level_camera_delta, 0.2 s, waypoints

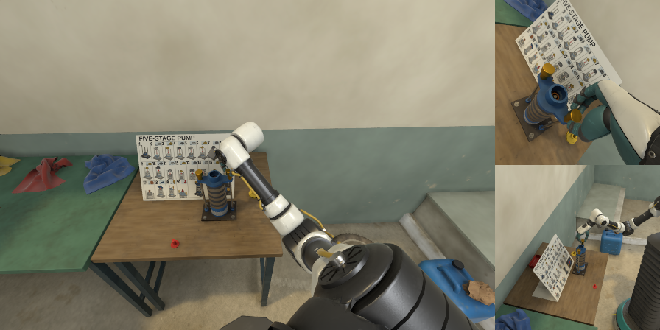R -68 511 561, 1 100 1, -55 0 84, 19, tips 16 29 124, 24 63 125, 5 64 124, -10 41 58, -21 41 52. Base. Head -42 41. Camera 756, 0 65 76, 100 0 0

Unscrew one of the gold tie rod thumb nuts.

R500500500499444501485t501517495i499492497m501494498r499501499l500501499 B500500500
